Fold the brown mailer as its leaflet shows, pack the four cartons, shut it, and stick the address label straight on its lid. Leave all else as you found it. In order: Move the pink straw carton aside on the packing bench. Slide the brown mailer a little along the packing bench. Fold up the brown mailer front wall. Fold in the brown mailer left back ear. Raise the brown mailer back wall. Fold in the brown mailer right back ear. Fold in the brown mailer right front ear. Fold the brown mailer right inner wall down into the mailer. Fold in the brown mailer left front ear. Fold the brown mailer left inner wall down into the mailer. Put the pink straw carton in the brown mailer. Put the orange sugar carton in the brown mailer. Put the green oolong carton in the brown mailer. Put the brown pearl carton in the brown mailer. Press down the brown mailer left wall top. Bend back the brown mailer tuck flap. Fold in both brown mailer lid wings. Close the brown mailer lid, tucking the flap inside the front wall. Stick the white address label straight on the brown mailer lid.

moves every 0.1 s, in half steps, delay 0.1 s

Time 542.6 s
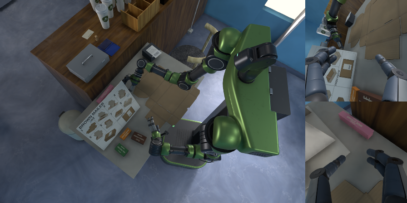C567 R461830422432571480472500596051t500465645i512533646m488534647e573787412 L518815344485534593546586476095t500557646i512445647m488445647e604787291

R444494522506476485500
R460494516503482488500
hold
hold
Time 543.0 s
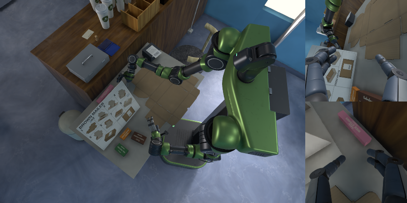C567 R453829426441576474460500592051t500465645i512534646m488534647e558780419 L518815344485534593546586476095t500557646i512445647m488445647e604786291

hold
hold
hold
hold
hold
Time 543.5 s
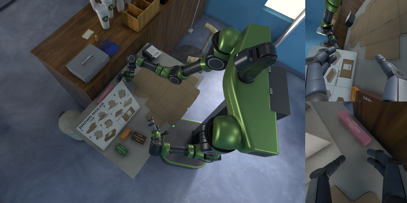C567 R453829426441576474460500592051t500465645i512534646m488534647e557779420 L518815344485534593546586476095t500557646i512445647m488445647e604786291

R500498500
hold
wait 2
R477498484499506504500t500501500i500499500m500499500
R454498469498510506500
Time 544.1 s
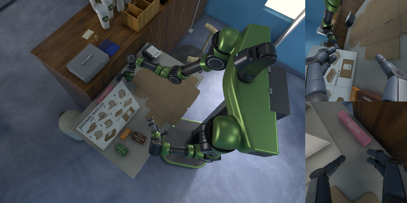C567 R452829426441576474460500592051t500465645i512534646m488534647e557779420 L518815344485534593546586476095t500557646i512445647m488445647e604786291

R437498456498514508500
R434498453497514510500
R434498453497514510500
R436498454497514510500
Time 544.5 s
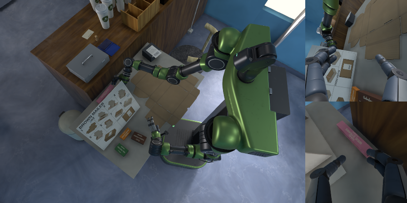C567 R442829419436573478467500595050t500466645i512533646m488534647e553777418 L518815344485534593546586476095t500557646i512445647m488445647e604786291

R439502459497512510500
R445508465498510508500
R458516472
R470520482
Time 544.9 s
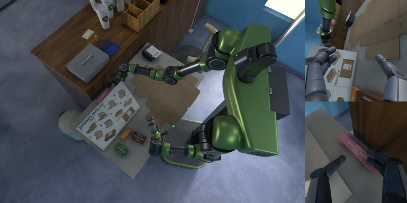C567 R431830412431570481474500597050t500466645i512533646m488533647e547774416 L518815344485534593546586476095t500557646i512445647m488445647e604786291

R484522490
R495522497
R505516503
R512512509
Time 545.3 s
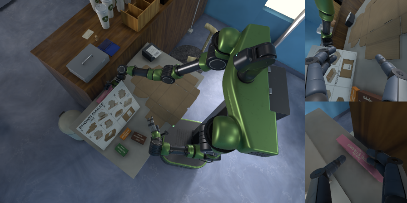C567 R427833411430569482475500597049t500466645i512533646m488533646e542771416 L518815344485534593546586476095t500557646i512445647m488445647e604786291

R517512515
R520510518
R522510520m500503501
R522510520m500504501
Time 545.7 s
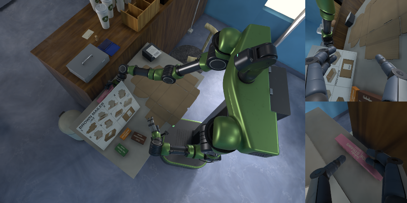C567 R429833413430569482474499597048t500466645i512533646m488530646e543772417 L518815343485534593546586476095t500557646i512445647m488445647e604786291

R519510515m500505501
hold
Rm500506502
Rm500506502
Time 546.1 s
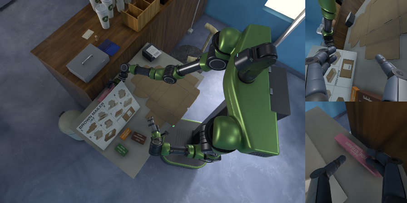C567 R431834415430569482474499597048t500466645i512533646m488530646e545773417 L518815344485534593546586476095t500557646i512445647m488445647e604786291

Rm500507502
hold
R506510502m500507502
R512510509
R518510519m500508502
R523510529
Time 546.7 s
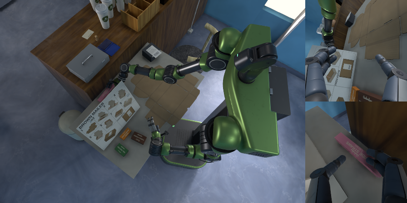C567 R431833415430569482474499597049t500466645i512533646m488531646e546773417 L518815343485534593546586476095t500557646i512445647m488445647e604787291

R525510529
R525510529
R525510529
R525510529
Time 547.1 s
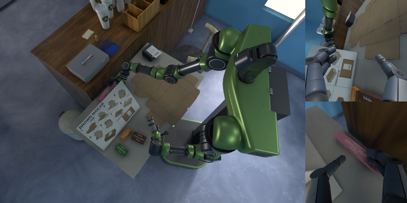C567 R434833420430569482474499597050t500466645i512533646m488535647e548774419 L518815344485534593546586476095t500557646i512445647m488445647e604787291

R525510529
R525510529m500503501
R525510529m500502501
R525510529
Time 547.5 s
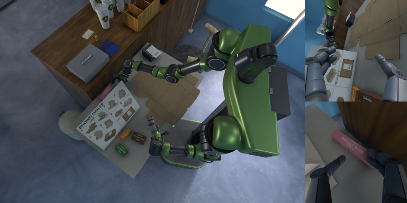C567 R438833425430569482474498597051t500466645i512533646m488536647e550775420 L518815344485534593546586476095t500557646i512445647m488445647e604787291

R524506527t500496500i500504500m500505501
R516494519497502497500
R504480507497504497500t500496500i500504500m500507500
R488470497499508498500t500490500i500510500m500514499
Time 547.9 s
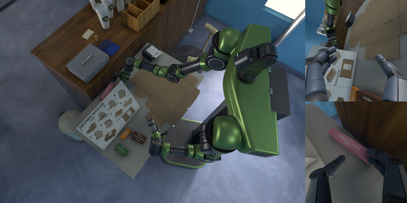C567 R441833430430569482475499597055t500464645i512535646m488537647e552776421 L518815344485534593546586476095t500557646i512445647m488445647e604787291

R478468490499512496500m500509499
R482478489m500504499
R490488491501506498500m500499500
R499494498m500498500
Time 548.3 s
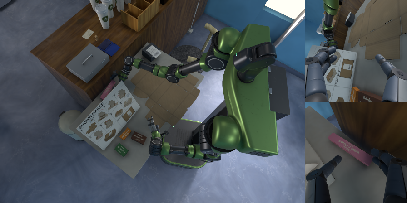C567 R438829429431571486480500598073t500455645i512544647m488547647e552776420 L518815344485534593546586476095t500557646i512445647m488445647e604786291

Rm500498500
hold
hold
hold
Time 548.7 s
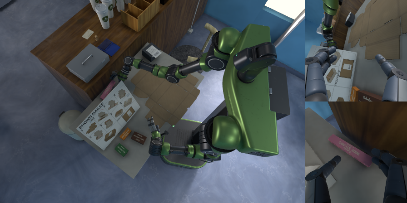C567 R438829429431571487481500598073t500454645i512545646m488545647e552776420 L518815344485534593546586476095t500557646i512445647m488445647e604786291

R485504486498496506500
R469512475497492512500
R463516469496490514500
R466520472496490514500
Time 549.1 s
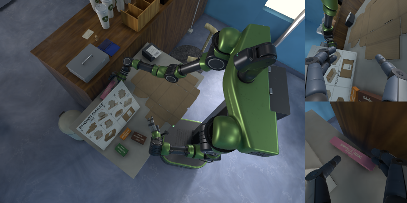C567 R434830426428568484478500598073t500454645i512545646m488545647e550775420 L518815344485534593546586476095t500557646i512445647m488445647e604786291

R477520479
R487522488
R500522492
R508520494t500501500m500499500
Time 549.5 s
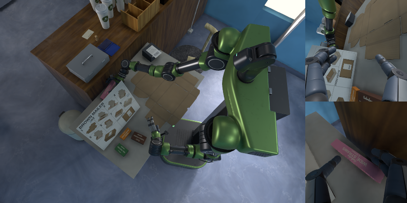C567 R430834423426564480475500597073t500454645i512545646m488545647e544771421 L518815344485534593546586476095t500557646i512445647m488445647e604786291

R517520492
R523518492502498501500t500503500i500497500m500497500
R529514491505494497500t500506500i500495500m500496500
R536510491508488494500t500513499i500489500m500490500
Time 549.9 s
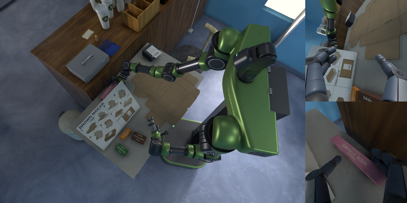C567 R433837422426564480474500597071t500456645i512544646m488544647e545772421 L518815344485534593546586476095t500557646i512445647m488445647e604786291

R538506489511482490500t500524496i500481498m500481498
R538504489513478491500t500526494i500479497m500478497
R537502485515476491500t500495501i500502500m500501500
R538502483515476491500t500488503i500507501m500506501
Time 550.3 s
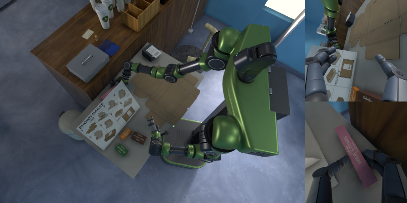C567 R439839420431569477464495593030t500479642i512525645m488527645e548774420 L518815344485534593546586476095t500557646i512445647m488445647e604786291

R536500481517476492500t500484504i500509502m500508502
R534498482514478493500t500495501m500503501
R524498486511484497500t500499500
Rm500499500
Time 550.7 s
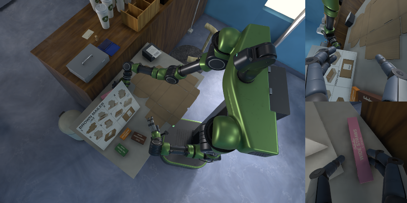C567 R445839417438574474451489586053t500464646i512534647m488535647e550776418 L518815344485534593546586476095t500557646i512445647m488445647e604786291

Rt500501500
hold
hold
R490498499502498494500t500502500i500498500m500498500
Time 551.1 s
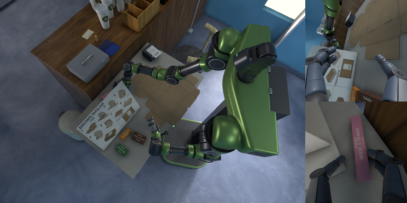C567 R446839416439575474449488585052t500465646i512534647m488534647e551776418 L518815344485534593546586476095t500557646i512445647m488445647e604786291

R477500500503496490500t500505499i500496499m500495499
R465500499506494487500t500502500i500499500m500498500
R465502499506494487500t500505499i500496499m500496499
Rt500500501i500499500m500499500
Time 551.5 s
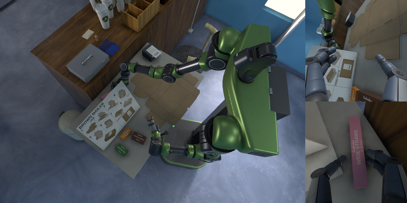C567 R442840416444578474446489584046t500468645i512532646m488531647e544772419 L518815344485534593546586476095t500557646i512445647m488445647e604786291

R490498499m500499500
Rt500498500m500501500
Rt500505500i500497501m500496501
Ri500496500m500495500
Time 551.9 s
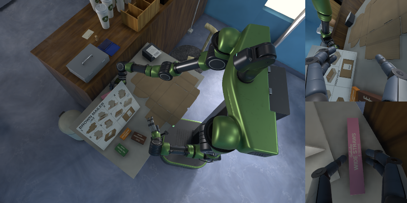C567 R439840416446580474445489583045t500468646i512531646m488530646e538767420 L518815344485534593546586476095t500557646i512445647m488445647e604786291

Rt500505500i500496500
Rt500505500i500495500m500494500
Rt500505500i500495500m500495500
Rt500505500m500495500
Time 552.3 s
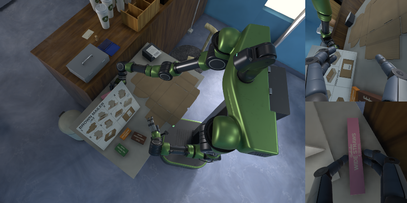C567 R439840416446580474445489583033t500475646i512526646m488524647e538767420 L518815344485534593546586476095t500557646i512445647m488445647e604786291

Rt500505500i500495500m500495500
Rt500501500i500495500m500495500
Rt500502499i500499499m500499499
Rt500506498i500498499m500497499
Rt500510497i500496499m500495498
Rt500510497i500494499m500493498
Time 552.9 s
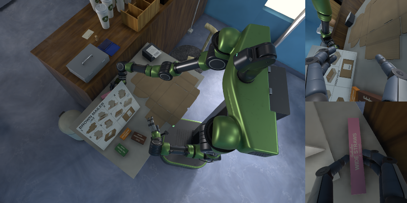C567 R439840416446580474445489583027t500478646i512523646m488521647e538767420 L518815344485534593546586476095t500557646i512445647m488445647e604786291

Ri500493498
Rm500492498
hold
hold
hold
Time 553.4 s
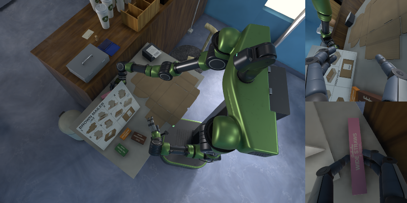C567 R439840416446580475445489583025t500479645i512522646m488521647e538767420 L518815344485534593546586476095t500557646i512445647m488445647e604786291

hold
R504496499
hold
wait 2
R502474501
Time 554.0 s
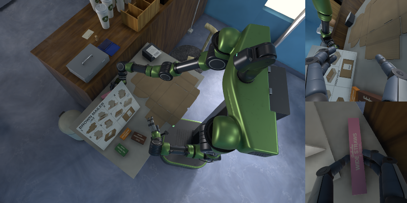C567 R440840416446580475445489583025t500479645i512522646m488521647e539768420 L518815344485534593546586476095t500557646i512445647m488445647e604786291

R506452502
R521442514500504500500
R544450528500506500500
R568460547500510500500
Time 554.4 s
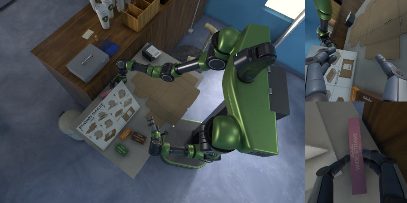C567 R441833418446580475446489584025t500479645i512522646m488521647e542770419 L518815344485534593546586476095t500557646i512445647m488445647e604786291

R585468560500512500500
R595474564500516500500
R601478562500518500500
R606482559500522500500
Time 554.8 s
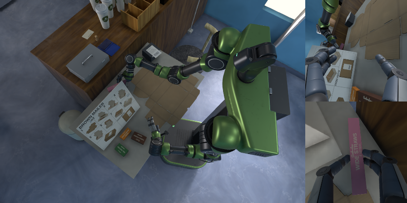C567 R456827428444580480453489587025t500479645i512522646m488521647e555778419 L518815344485534593546586476095t500557646i512445647m488445647e604786291

R612486555500526500500
R617488552500530500500
R620492548500532500500
R622492549500532500500
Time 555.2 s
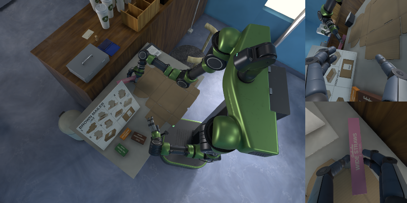C567 R475825438442580489467489594025t500479645i512522646m488521647e572786416 L518815344485534593546586476095t500557646i512445647m488445647e604786291

R620494546500534500500
R620494546500534500500
R620496546500534500500
R622498547500534500500
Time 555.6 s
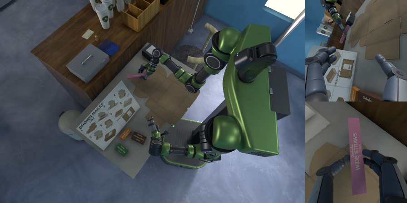C567 R496824446440580500487490599025t500479645i512522646m488521647e589790408 L518815344485534593546586476095t500557646i512445647m488445647e604787291

R623502545501534498500
R623502545501536498500
R621502545501536498500
R620502546500536500500
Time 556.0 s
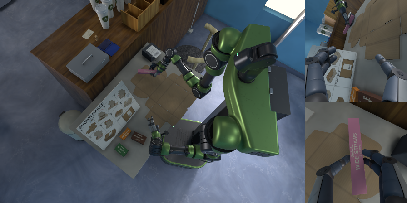C567 R517824455442580512507490599025t500479645i512522646m488521647e600790398 L518815344485534593546586476095t500557646i512445647m488445647e604787291

R618504546500534500500
R615508551500534500500
R607512555502532499500
R598516561502530499500
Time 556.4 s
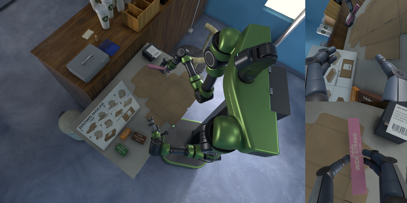C567 R537825463445580524527490596025t500479645i512522646m488521647e603789388 L518815344485534593546586476095t500557646i512445647m488445647e604787291

R588520567501526498500
R578524571501524498500
R573526575501522498500
R570528572501522498500
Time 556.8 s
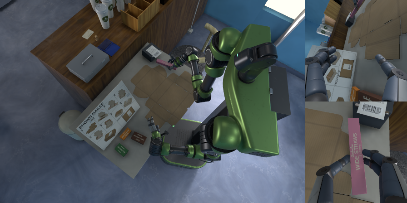C567 R552829475450580532542490590025t500479645i512522646m488521647e600790387 L518815344485534593546586476095t500557646i512445647m488445647e604787291

R563528566501520498500
R544532543
R523534523500508500500
R507536506
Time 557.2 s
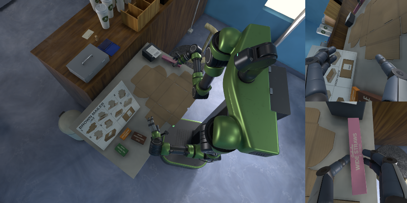C567 R562834485454581537551490586025t500479645i512522646m488521647e598790393 L518815344485534593546586476095t500557646i512445647m488445647e604787291

R502534501
R501524498
hold
hold
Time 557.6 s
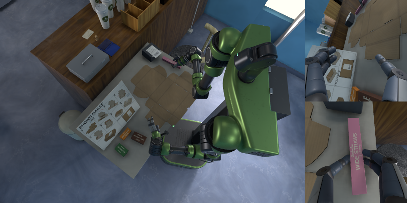C567 R562839486454580537551490585025t500479645i512522646m488521647e598790394 L518815344485534593546586476095t500557646i512445647m488445647e604787291

hold
Rt500506498i500495498m500494498
Rt500502500i500498500m500498500
Rt500499500i500501500m500501500
Rt500498500i500502500m500502500
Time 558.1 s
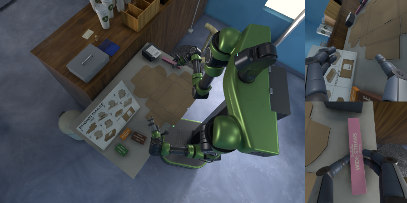C567 R562840486454580537552490585026t500478646i512523646m488521647e598790394 L518815344485534593546586476095t500557646i512445647m488445647e604787291

Rt500497500i500503500m500504500
Rt500496500i500504500m500504500
Rt500493500i500506500m500506500
Ri500503500
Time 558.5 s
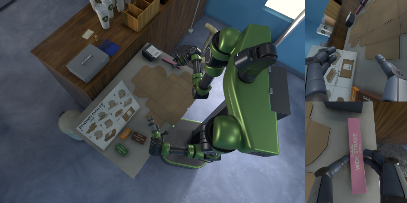C567 R562839486454580537552490585034t500475646i512526647m488525647e598790394 L518815344485534593546586476095t500557646i512445647m488445647e604787291

Ri500502500
Rt500499500
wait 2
R500494500t500496500i500504500m500504500
R501470498t500491500i500509500m500509500
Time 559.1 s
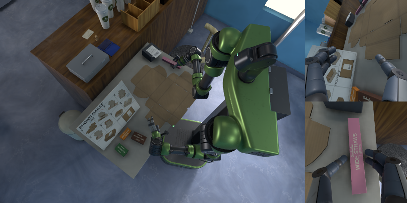C567 R562839486454580537552490585042t500470646i512529647m488529647e598790394 L518815344485534593546586476095t500557646i512445647m488445647e604787291

R497442495502498499500t500496500i500504500m500503500
R489420489505494497500t500491500i500509500m500509500
R476418483509486496500t500497500i500504500m500504500
R456442486523468492500t500489500i500511500m500512500
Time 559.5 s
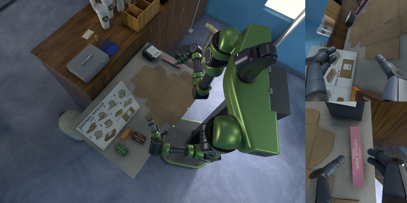C567 R561830485454580538550488586057t500462646i512537647m488536647e598790393 L518815344485534593546586476095t500557646i512445647m488445647e604787291

R440472492535450486500t500483500i500517500m500517500
R431494496543436485500t500476500i500524500m500524500
R428502497546430483500t500475499i500522500m500527499
R427504493546428483500t500482500i500518500m500520499
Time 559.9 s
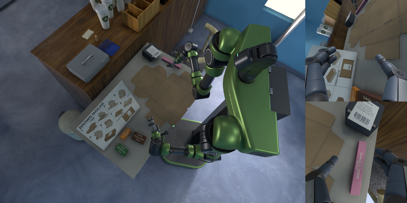C567 R551825483449576540522467592098t500442646i512557647m488557648e599790394 L518815344485534593546586476095t500557646i512445647m488445647e604787291

R427502487544428483500t500487499i500514499m500513499
R427502479542428482500
R430500475540426482500
R432500469540424484500t500499500
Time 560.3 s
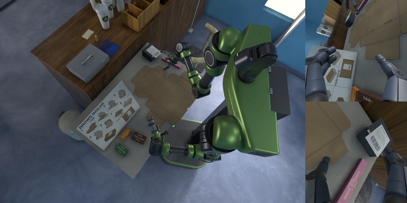C567 R538825481441572535479444580126t500425645i512574646m488574646e599790397 L518815344485534593546586476095t500557646i512445647m488445647e604787291

R433500466538424483500
R437502458536424483500
R440502455534424480500
R444502452532422480500
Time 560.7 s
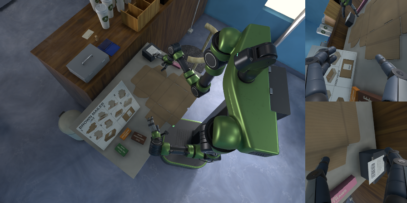C567 R526826475435573523442433547126t500425645i512574646m488575646e598791400 L518815344485534593546586476095t500557646i512445647m488445647e604787291

R447502451532422480500
R454502448530422479500
R456502447529422477500
R461500446529424475500
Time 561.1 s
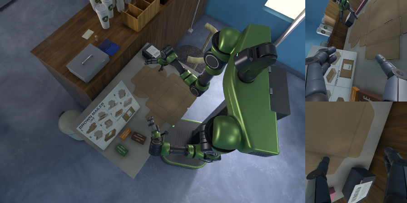C567 R517827466438578507422438502126t500425645i512574646m488575646e596791402 L518815344485534593546586476095t500557646i512445647m488445647e604787291

R465498445529424475500
R471498445528424472500
R475496446526424472500
R478494449527424470500
